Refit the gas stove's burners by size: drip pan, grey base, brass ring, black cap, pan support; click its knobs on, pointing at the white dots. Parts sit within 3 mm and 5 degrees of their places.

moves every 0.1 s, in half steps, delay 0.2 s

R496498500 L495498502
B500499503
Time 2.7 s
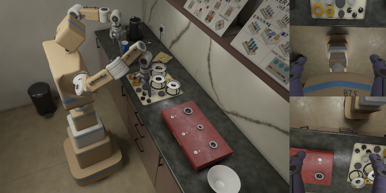C546 R505748508500600500455500589126t500426646i500574647e467676468 L458721579500600500545500411126t500575646i500426647e392666596

R497496501 B499496511
L497498501 B499492521
B498488532
B498484542
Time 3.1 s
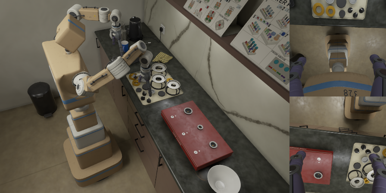C546 R506748511500600500452500587126t500426646i500574647e470676470 L457721580500600500548500412126t500575646i500426647e391666594

B497480550
B497477559
B497475566
B497473570
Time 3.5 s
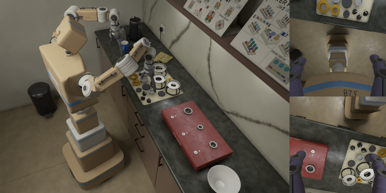C546 R513748522500600500439500579126t500426646i500574647e483676476 L454721584500600500561500421126t500575646i500426647e386666588

B497471575
B497470578
B496469579
B496470579
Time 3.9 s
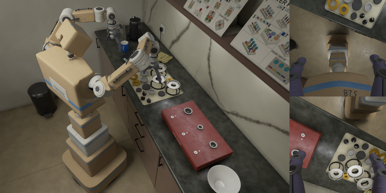C546 R519748541500600500423500564126t500426646i500574647e500676490 L448721588500600500577500436126t500575646i500426647e381666577

B497471576
B497472571
B497475565
B497477560
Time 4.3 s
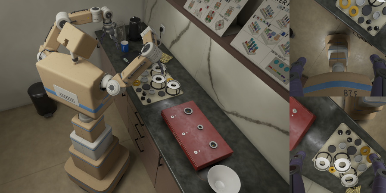C546 R521748561500600500410500544126t500426646i500574647e514676508 L441721590500600500590500456126t500575646i500426647e378666564

B498480553
B498483545
B498486535
B498491524
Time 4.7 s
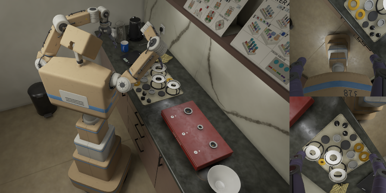C546 R519748576500600500404500529126t500426646i500574647e522676522 L435721592500600500596500471126t500575646i500426647e378666555

B499495513
hold
hold
R496498498
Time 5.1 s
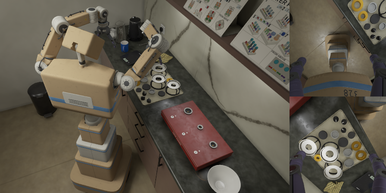C546 R518748580500600500403500524126t500426646i500574647e523676526 L434721591500600500597500476126t500575646i500426647e378666552

hold
hold
L497498496
hold
hold
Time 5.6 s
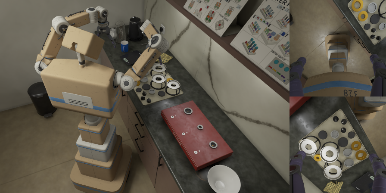C546 R518748580500600500403500524126t500426646i500574647e523676526 L434721591500600500597500476126t500575646i500426647e378666552

hold
Rt500496498i500504498
Rt500487492i500514493
Rt500479486i500523487
Rt500478483i500524484
Rt500484487i500517487
hold
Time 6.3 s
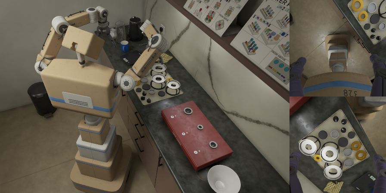C546 R518748580500600500403500524126t500410637i500589639e523676526 L434721591500600500597500476126t500575646i500426647e378666552

hold
hold
R503498495504502502500t500505504i500494503
R507500490507504503500t500512510i500487509
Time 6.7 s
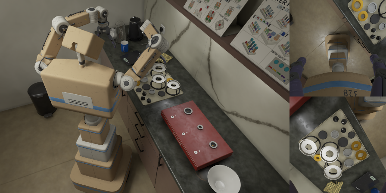C546 R518748580500600500403500524126t500398627i500600630e523676526 L434721591500600500597500476126t500575646i500426647e378666552

R517504484512510508500i500487508e532508458
R526506479516514512500t500513510i500488508e540512440
R529510476519520516500t500507505e547522431
R528512478519522520500t500506504i500495504e545530431
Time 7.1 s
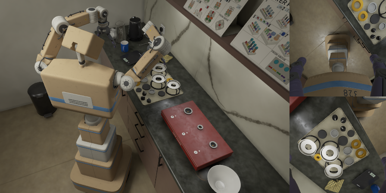C546 R522749578495600507405494529126t500409635i500589637e530678516 L434721591500600500597500476126t500575646i500426647e378666552

R526514484519524520500t500502501i500498501
R524516487516526521500t500510505i500484506
R523516489515526520500t500503502i500498501
R520516490515526520500t500509504i500482507
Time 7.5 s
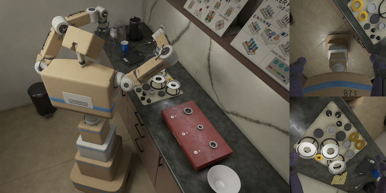C546 R528752575483596523413475543126t500416640i500583642e541687502 L434721591500600500597500476126t500575646i500426647e378666552

R517516493515526520500t500498499i500506498
R516516494515528520500i500505498
R515518496515528520500
R514518498514526522500
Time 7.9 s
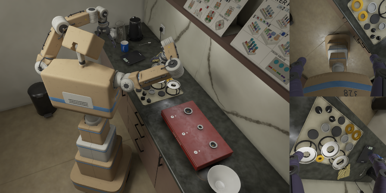C546 R533756574474589537429456555126t500422643i500574646e548702492 L434721591500600500597500476126t500575646i500426647e378666552

R513518500515526520500t500499500
R513520502515526520500
R509522504515528520500
R510520507515528519500e496596485
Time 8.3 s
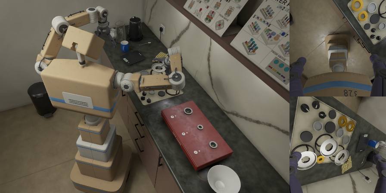C546 R536761574469579552449440562126t500418642i500580643e551721485 L434721591500600500597500476126t500575646i500426647e378666552

R509522509517528519500e489584477
R508524511518528518500e484572472
R507520512517526515500e480564473
R506522516519528516500e476566475
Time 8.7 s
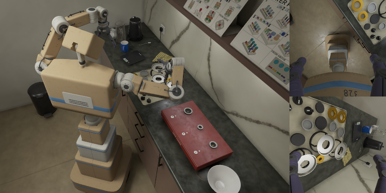C546 R539766577470567568473426562126t500418642i500581643e549740481 L434721591500600500597500476126t500575646i500426647e378666552

R504524520519528516500e472570480
R502526523520530514500
R501526530521530512500
R501526534517530511500
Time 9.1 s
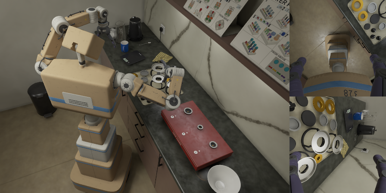C546 R541771581479554581495416554126t500418642i500581643e543755476 L434721591500600500597500476126t500575646i500426647e378666552

R499528539517532511500
R498528546515534510500
R495528551511534510500
R495526556508534511500
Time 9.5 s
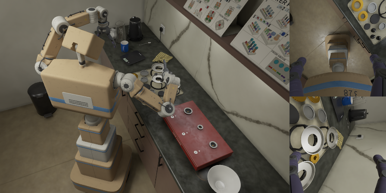C546 R542778590495542591514410542126t500418642i500581643e535769477 L434721591500600500597500476126t500575646i500426647e378666552

R493524555505534513500
R491520556501534516500
R491516556500532518500
R492514554499530520500
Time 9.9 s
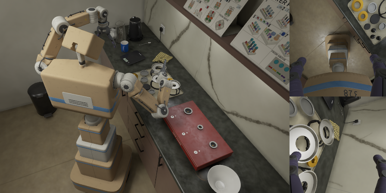C546 R542784602514538591532411532126t500418642i500581643e527781489 L434721591500600500597500476126t500575646i500426647e378666552

R490512548500530522500
R489508546499528524500
R490506539499526524500
R491506538499526524500
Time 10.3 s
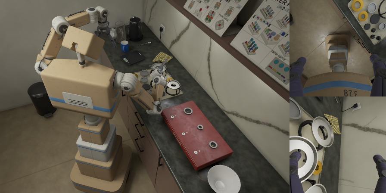C546 R541788614528542586553418523126t500418642i500581643e519787503 L434721592500600500597500476126t500575646i500426647e378666552

R491504536501526525500
R492502534501526525500
R492502530500526527500
R491502527502526528500
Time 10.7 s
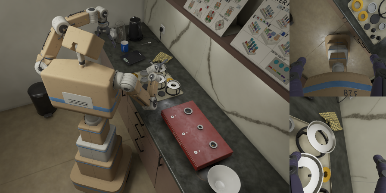C546 R540790622535548580571430511126t500418642i500581643e513789515 L434721591500600500597500476126t500575646i500426647e378666552

R490502524502524528500
R491502522500524527500
R492502521500524527500
R493502519499524529500
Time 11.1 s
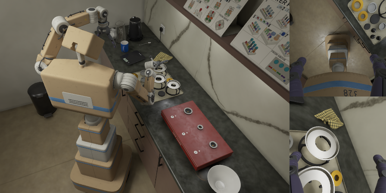C546 R539792628539556573585447495126t500418642i500581643e509787525 L434721591500600500597500476126t500575646i500426647e378666552

R491500518499522530500
R492500516497522530500
R492502512497520530500
R493502510496520531500
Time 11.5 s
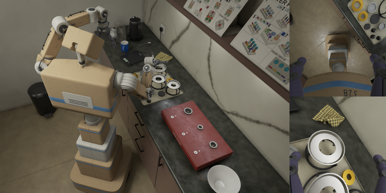C546 R538793633537565566592467480126t500418642i500581643e505783534 L434721591500600500597500476126t500575646i500426647e378666552

R494502508494518530500
R494500504492516530500
R493500501492512525500
R494500499492508521500
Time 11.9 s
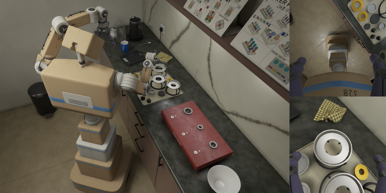C546 R536795635530575559594488468126t500418642i500581643e500779543 L434721591500600500597500476126t500575646i500426647e378666552

R496500498496504513500
R496498498498502508500
R496498498498502504500
hold
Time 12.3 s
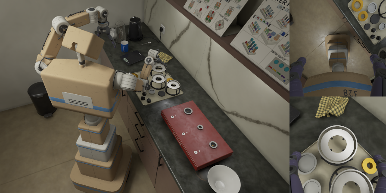C546 R536796635522581554593499463126t500418642i500581643e499776546 L434721591500600500597500476126t500575646i500426647e378666552

hold
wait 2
R497494496
R495492496
hold
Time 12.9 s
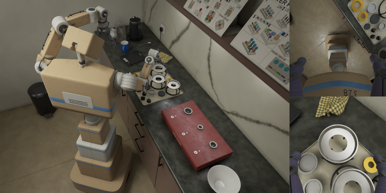C546 R536796635521582553593500462126t500418642i500581643e499776547 L434721591500600500597500476126t500575646i500426647e378666552

hold
R500500504
R505506513500498500500
R510516529
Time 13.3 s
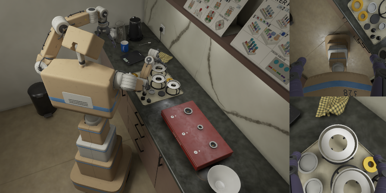C546 R535796635521582553593500462126t500418642i500581643e499775547 L434721591500600500597500476126t500575646i500426647e378666552

R514526540500498500500
R515526543500496500500
R513522537
R508514524503498499500
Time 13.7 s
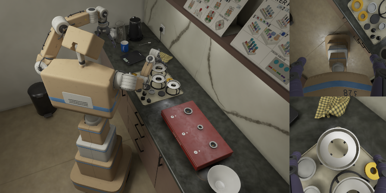C546 R538801642520582553593500464126t500418642i500581643e500769552 L434721592500600500597500476126t500575646i500426647e378666552

R504506511
R500500504
hold
hold
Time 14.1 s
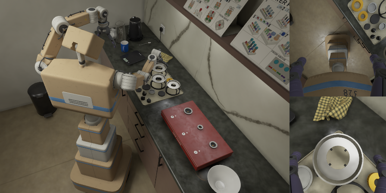C546 R541804648520582554594500465126t500418642i500581643e501765554 L434721591500600500597500476126t500575646i500426647e378666552

hold
R497508496
R500520496
R500532496
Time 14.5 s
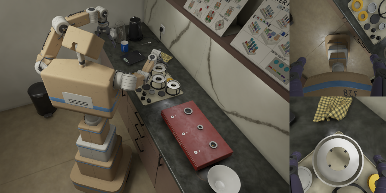C546 R541805648520582554594500465126t500418642i500581643e501765554 L434721591500600500597500476126t500575646i500426647e378666552

R498540495498498499500
R497534496
R496518498501500498500
R496506498
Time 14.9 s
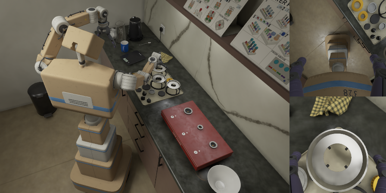C546 R541814648519582553594500466126t500418642i500581643e501766554 L434721591500600500597500476126t500575646i500426647e378666552

hold
R497494496
Rt500507504i500496503
hold
Ri500495503
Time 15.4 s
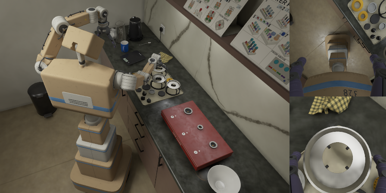C546 R541815648520582554594500466126t500418642i500581643e501766554 L434721591500600500597500476126t500575646i500426647e378666552

Rt500503501i500493502
Ri500493501
Rt500498499i500498501
Rt500506502i500489504
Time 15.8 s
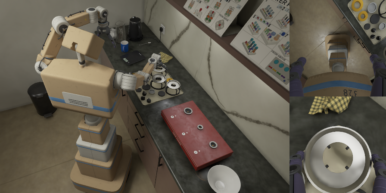C546 R541815648520582554594500466126t500425646i500575646e501766554 L434721591500600500597500476126t500575646i500426647e378666552

Rt500515505i500478507
Rt500520506i500470507
Rt500519505
Rt500522506i500469505
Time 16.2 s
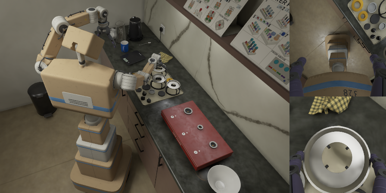C546 R541815648520582554594500466126t500425646i500572647e501766554 L434721591500600500597500476126t500575646i500426647e378666552

hold
Rt500522506
R497494496t500522506
R498486495
R500472491
R505454476500504500500
R510444456500506500500
R520448432500510500500
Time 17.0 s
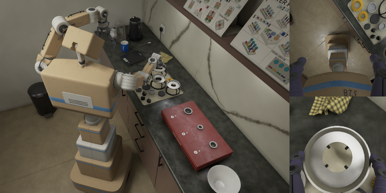C546 R542811647520582554594500466126t500426646i500572646e501768552 L434721592500600500597500476126t500575646i500426647e378666552

R529462412500514500500
R532476402500516500500
R533488400498516499500
R533494400497516501500
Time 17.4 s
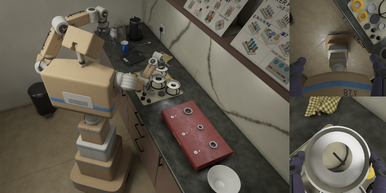C546 R547802631524582553591500458126t500426646i500572646e501778543 L434721591500600500597500476126t500575646i500426647e378666552

R533498400499518502500
R534498399500520500500
R534498399498520499500
R534498399498522499500
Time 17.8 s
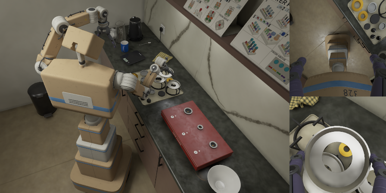C546 R555801610530582549585501447126t500426646i500572646e502787531 L434721591500600500597500476126t500575646i500426647e378666552

R534498399498522499500e502520450
R534498399498524499500
R534498399500524500500
R535498397500526500500
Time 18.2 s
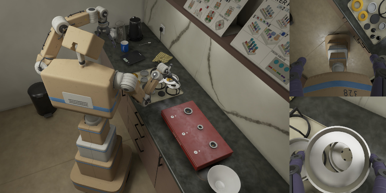C546 R562801588538582543575500434126t500426646i500572646e502792520 L434721591500600500597500476126t500575646i500426647e378666552

R533498400497526501500
R534498399498526499500
R533498400500528500500
R533498400500528500500
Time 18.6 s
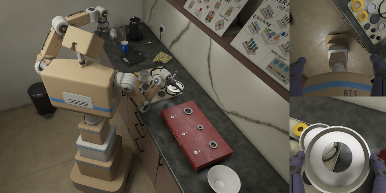C546 R570802566545582536562500421126t500426646i500572646e501794510 L434721591500600500597500476126t500575646i500426647e378666552

R534498399498530499500
R534496403498530499500
R535498401498530499500
R531500404500528500500
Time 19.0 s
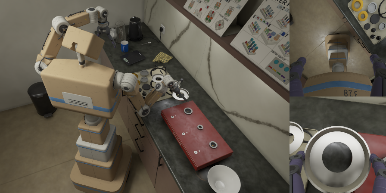C546 R578802544552582525544500410126t500426646i500572646e502795501 L434721591500600500597500476126t500575646i500426647e378666552

R530500406500526500500
R526502424498522499500
R521506439498518499500
R510508461498512499500
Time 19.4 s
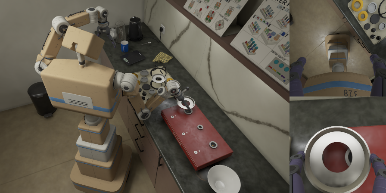C546 R586803524555582515525501403126t500426646i500572646e503795496 L434721591500600500597500476126t500575646i500426647e378666553

R504508478500508500500
R501504489
hold
R496496498498500499500
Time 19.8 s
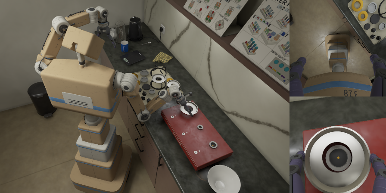C546 R588805516556582510517501401126t500426646i500572646e502795494 L434721591500600500597500476126t500575646i500426647e378666553

hold
hold
hold
R498500499
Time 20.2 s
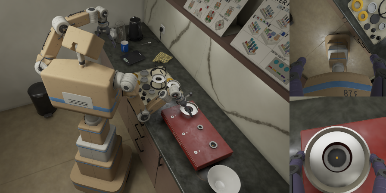C546 R588805516557582509517500401126t500426646i500572646e502795493 L434721591500600500597500476126t500575646i500426647e378666553

R496504498
R496506498
R496506498
R496506498i500470505
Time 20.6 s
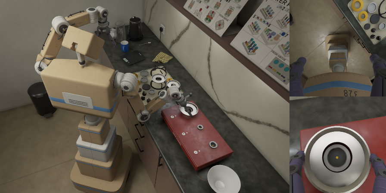C546 R588807516557582509517500401126t500426646i500572646e501796494 L434721591500600500597500476126t500575646i500426647e378666553

R496506498
R496506498
R498506499
R498506499
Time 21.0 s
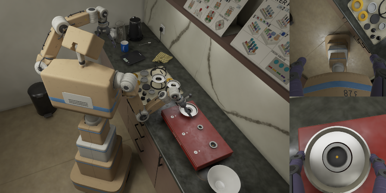C546 R588809516556582509517500401126t500426646i500573646e500796494 L434721591500600500597500476126t500575646i500426647e378666553

R496506498
R496506498
R496506498t500517505i500478505
Rt500505502i500493502
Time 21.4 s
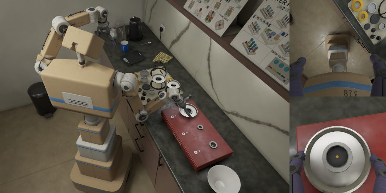C546 R588811516557582510517500401126t500426646i500573646e499797495 L434721591500600500597500476126t500575646i500426647e378666553

R498498499t500499500i500501500
Rt500497499i500503500
Rt500495498i500504499
Rt500494496i500506497
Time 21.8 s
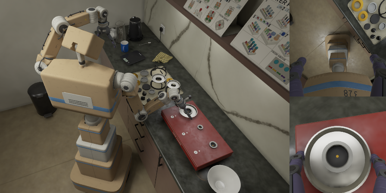C546 R588812516557582510517500401126t500424646i500575645e498797495 L434721591500600500597500476126t500575646i500426647e378666553

Rt500496497i500504497
Ri500503498
Ri500501500
hold
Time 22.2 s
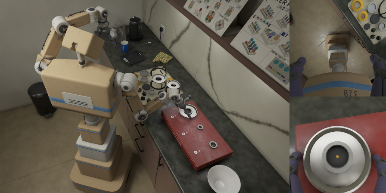C546 R588812516557582510517500401126t500419642i500581643e498797495 L434721591500600500597500476126t500575646i500426647e378666553

hold
Ri500499500
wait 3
R496486500
R496474503t500506504i500495503
R493460514500496500500t500507503i500498501
R488450534502490501500t500508503i500489504
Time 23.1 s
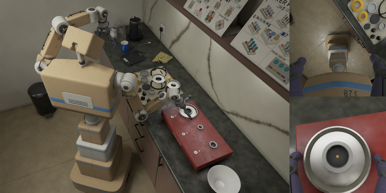C546 R588810516557582509517500401126t500419642i500580643e500796494 L434721591500600500597500476126t500575646i500426647e378666553

R483454558502482501500t500503501i500496502
R479464581500478500500e520494532
R474480590500476500500t500500501i500497500
R472492593500474500500t500502500i500496500
